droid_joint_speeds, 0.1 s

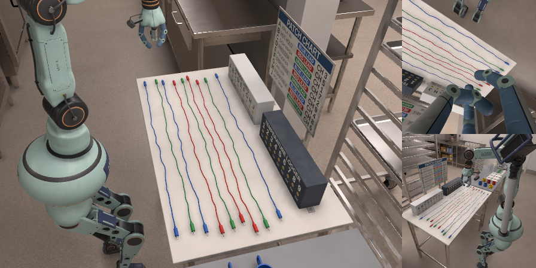R joints -26 -10 100 -4 83 -63, 316 142 371, 0 0 -100, 0 100 0, 28, tips 0 28 101, 17 10 147, -17 10 147. Torso joints 270. Base. Camera 185 -1051 1037, 18 71 -68, 97 -25 0

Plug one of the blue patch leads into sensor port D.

[-0.03, -0.04, 0.03, -0.01, 0.00, 0.03, 0.80, 0.000, 0.000, 0.000, 0.000, 0.000, 0.000, 0.000, 0.000, 0.000, -0.001, 0.202, 0.000, -0.03]
